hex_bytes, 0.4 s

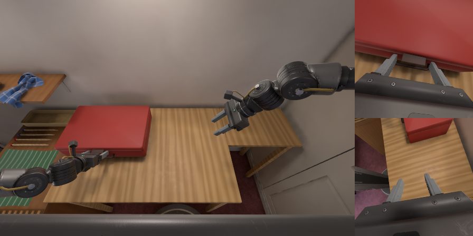R 158 471 326, -58 82 1, 1 0 100, 55. L -407 669 296, 0 74 67, 100 0 0, 85. Base. Head 0 52. Camera 771, 0 79 62, 100 0 0

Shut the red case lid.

80080080080080080080B7FE8006F57FD77C800336800800800800800
